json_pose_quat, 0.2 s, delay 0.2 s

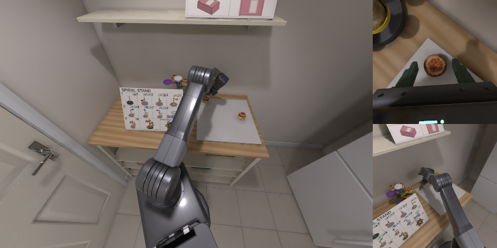R 622 -546 922, 49 13 -86, 26 -97 0, 69. Base. Head -24 50. Camera -98 -34 1578, 59 -26 -77, -41 -91 0
{"arm": {"position": [0.622, -0.546, 0.922], "rotation": [0.034, -0.957, -0.126, -0.258], "gripper": 0.069}, "base": [0.000, 0.000, 0.000], "head": [-0.420, 0.873]}

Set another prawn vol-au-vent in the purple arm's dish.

{"arm": {"position": [0.623, -0.545, 0.887]}, "head": [-0.422, 0.871]}
